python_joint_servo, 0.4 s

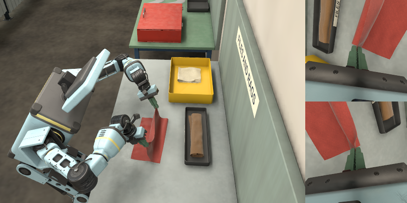R joints 143 43 -90 117 80 -80 -6, 547 -145 117, 51 13 -85, 85 -18 49, 2. L joints 130 44 -76 110 79 -82 -25, 575 151 114, 47 -22 -85, -88 -3 -48, 2. Torso joints 296. Base. Camera 704 -1144 1276, -9 75 -65, 100 9 -3
right.servo_j([2.492, 0.753, -1.567, 2.039, 1.400, -1.391, -0.103])
right.gripper.move(0.002)
left.servo_j([2.268, 0.760, -1.327, 1.923, 1.382, -1.429, -0.430])
left.gripper.move(0.002)
torso.move(0.296)
base.move(0.000, 0.000, 0.000)

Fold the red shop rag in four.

right.servo_j([2.487, 0.760, -1.568, 2.063, 1.390, -1.389, -0.083])
right.gripper.move(0.001)
left.servo_j([2.261, 0.772, -1.325, 1.947, 1.379, -1.426, -0.421])
left.gripper.move(0.000)
